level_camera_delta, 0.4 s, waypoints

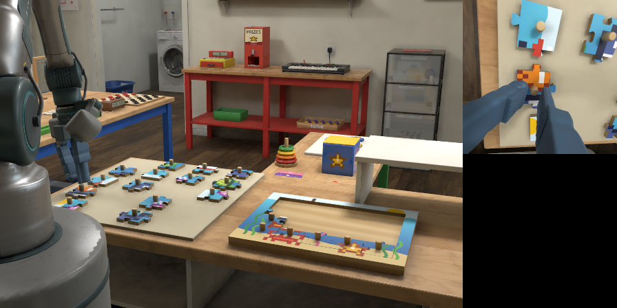R -360 411 1254, 12 99 -9, 83 -15 -54, 19. Base. Camera 461, 0 27 96, 100 0 0

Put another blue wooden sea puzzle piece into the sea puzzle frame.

R502501499500501500500 B500500500
